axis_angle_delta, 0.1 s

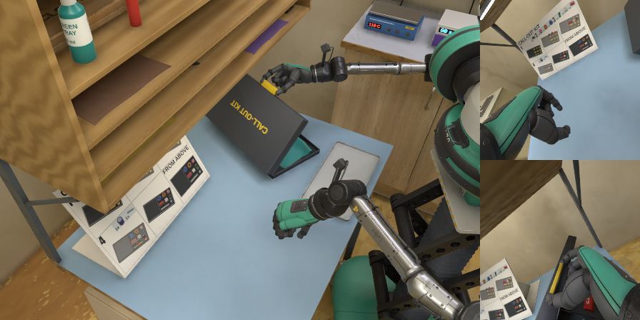R 525 -378 1025, 72 62 -31, 65 -76 1, 43, tips 17 7 125, 16 86 125, 7 45 63, -10 42 56, -22 42 51. L 464 166 991, 0 0 -100, -98 18 0, 20, tips 15 -22 125, 15 -72 126, 6 -43 74, -10 -40 66, -22 -39 59. Base. Camera 536 775 1846, 6 -70 -71, -100 -8 0

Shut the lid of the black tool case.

right position: -2.5 -2.0 -3.5; rotation: 0.33 0.93 0.13 0.2; gripper: 2.8; thumb: 0.1 3.3 -0.5; index: 0.2 -3.3 -0.6; ring: 0.0 -0.1 0.1; little: 0.0 0.0 0.0
left position: 0.1 0.1 0.0; gripper: 2.0; thumb: 0.0 0.1 -0.1; index: -0.1 0.0 0.0; middle: 0.0 0.0 0.0; ring: 0.0 0.0 0.0; little: 0.0 0.0 0.0
base: 0.0 0.0 0.0
